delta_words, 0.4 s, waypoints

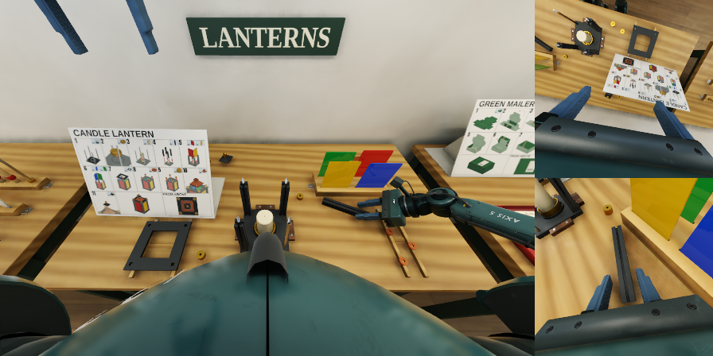R 323 536 322, -66 69 30, 42 1 91, 43. L -250 73 354, 0 100 0, -100 0 0, 110. Base. Head 0 49. Camera 566, 0 75 66, 100 0 0

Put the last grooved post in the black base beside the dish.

R down 11 tipaway 0 L right 0 B500500500
